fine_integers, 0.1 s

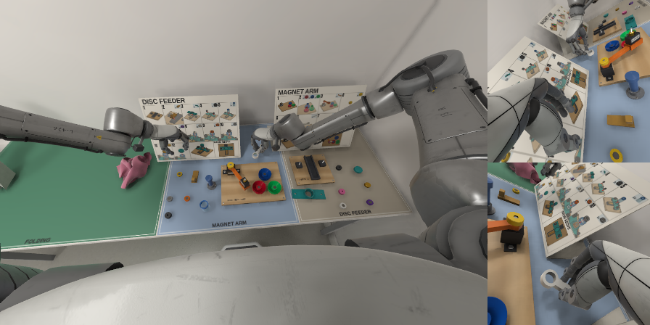R 603 -122 60, 0 0 -100, 65 76 0, 9, tips 16 35 135, 24 60 136, 6 60 135, -11 47 60. L 576 238 133, 0 -1 -100, -51 86 0, 41, tips 14 -22 134, 25 -79 136, 7 -80 135, -11 -43 71. Base. Head -5 57. Camera 126 -6 693, 54 -5 -84, -9 -100 0
60307,-12184,5998,10819,29461,26,905,1589,3479,13484,2448,5986,13559,596,6022,13472,-1094,4693,6034,57600,23777,13273,8273,-30296,78,4139,1390,-2203,13389,2533,-7937,13573,696,-7986,13537,-1071,-4337,7133,0,0,0,-875,9944

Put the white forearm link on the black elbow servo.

59402,-11151,6905,8344,30266,19,13,1689,6479,12284,2202,4407,12870,571,4855,12815,-1093,4702,6037,57584,23793,13265,8273,-30296,88,4121,1376,-2240,13385,2533,-7905,13567,694,-7990,13534,-1070,-4325,7100,3,2,-3,-865,9940
